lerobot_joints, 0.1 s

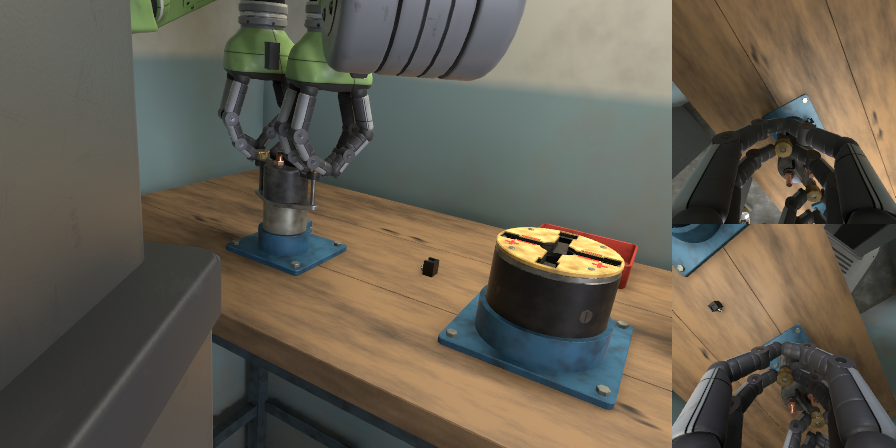R joints -14 -22 52 82 122 145 16, 420 -116 133, 0 0 -100, -50 87 0, 0, tips 18 -8 142, 18 4 141, -18 16 146, -18 -15 146. L joints -28 24 2 87 60 -148 -152, 493 -23 133, 0 0 -100, 50 -87 0, 0, tips 18 7 142, 18 -5 141, -18 -15 146, -18 15 146. Torso joints 784. Camera -175 -173 274, 94 6 -34, 9 -99 7
{"right_j1.pos": -13.7, "right_j2.pos": -21.8, "right_j3.pos": 51.7, "right_j4.pos": 81.6, "right_j5.pos": 122.0, "right_j6.pos": 145.4, "right_j7.pos": 15.8, "right_grip.pos": 0, "right_thumb_x.pos": 18.4, "right_thumb_y.pos": -7.8, "right_thumb_z.pos": 141.7, "right_index_x.pos": 18.4, "right_index_y.pos": 3.9, "right_index_z.pos": 140.9, "right_middle_x.pos": -18.4, "right_middle_y.pos": 15.9, "right_middle_z.pos": 145.8, "right_ring_x.pos": -18.4, "right_ring_y.pos": -14.7, "right_ring_z.pos": 145.9, "left_j1.pos": -27.9, "left_j2.pos": 23.6, "left_j3.pos": 1.9, "left_j4.pos": 87.1, "left_j5.pos": 60.3, "left_j6.pos": -148.3, "left_j7.pos": -151.6, "left_grip.pos": 0, "left_thumb_x.pos": 18.0, "left_thumb_y.pos": 6.6, "left_thumb_z.pos": 142.0, "left_index_x.pos": 18.4, "left_index_y.pos": -4.8, "left_index_z.pos": 141.2, "left_middle_x.pos": -18.4, "left_middle_y.pos": -15.5, "left_middle_z.pos": 146.2, "left_ring_x.pos": -18.4, "left_ring_y.pos": 15.1, "left_ring_z.pos": 146.2, "t1.pos": 784.5}

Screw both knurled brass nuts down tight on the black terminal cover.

{"right_j1.pos": -13.9, "right_j2.pos": -20.7, "right_j3.pos": 50.6, "right_j4.pos": 81.9, "right_j5.pos": 121.6, "right_j6.pos": 146.0, "right_j7.pos": 20.5, "right_grip.pos": 13, "right_thumb_x.pos": 18.4, "right_thumb_y.pos": -17.1, "right_thumb_z.pos": 144.6, "right_index_x.pos": 18.4, "right_index_y.pos": 16.8, "right_index_z.pos": 145.8, "right_middle_x.pos": -18.4, "right_middle_y.pos": 12.8, "right_middle_z.pos": 144.8, "right_ring_x.pos": -18.4, "right_ring_y.pos": -10.7, "right_ring_z.pos": 144.9, "left_j1.pos": -27.8, "left_j2.pos": 24.2, "left_j3.pos": 1.3, "left_j4.pos": 87.1, "left_j5.pos": 59.6, "left_j6.pos": -147.3, "left_j7.pos": -157.8, "left_grip.pos": 11, "left_thumb_x.pos": 18.0, "left_thumb_y.pos": 15.3, "left_thumb_z.pos": 144.9, "left_index_x.pos": 18.4, "left_index_y.pos": -16.4, "left_index_z.pos": 145.2, "left_middle_x.pos": -18.4, "left_middle_y.pos": -11.3, "left_middle_z.pos": 145.1, "left_ring_x.pos": -18.4, "left_ring_y.pos": 10.8, "left_ring_z.pos": 145.1, "t1.pos": 784.5}
